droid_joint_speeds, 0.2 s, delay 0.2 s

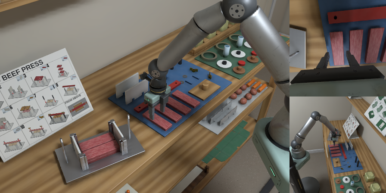R joints 31 38 5 107 -5 36 27, 487 -228 58, 0 0 -100, -77 -64 0, 55. Torso joints 582. Base. Camera 624 676 892, -7 -77 -63, -99 10 -1

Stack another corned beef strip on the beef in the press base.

[0.00, 0.10, -0.01, -0.01, 0.00, -0.09, 0.00, 0.50, 0.000, 0.000, 0.000, 0.00]
